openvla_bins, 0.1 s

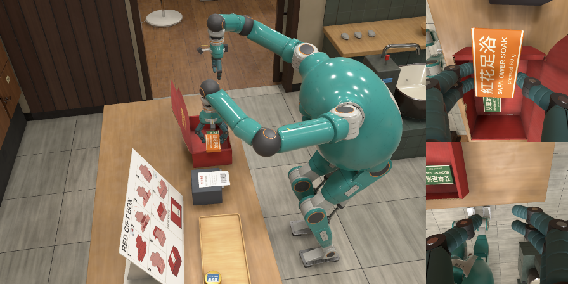R 22 -303 1863, 5 74 67, -12 -66 74, 39, tips 0 -29 145, 12 28 147, -12 27 147. L -3 -12 1678, 4 76 65, -100 5 -1, 52, tips 0 33 145, 12 -36 146, -12 -36 146. Base. Camera 1218, -4 -76 -65

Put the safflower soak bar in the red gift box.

128 128 128 128 128 128 79 128 128 128 128 128 128 128 128 128 128 125 143 129 126 125 74 128 128 128 128 128 128 128 128 128 128 128 128
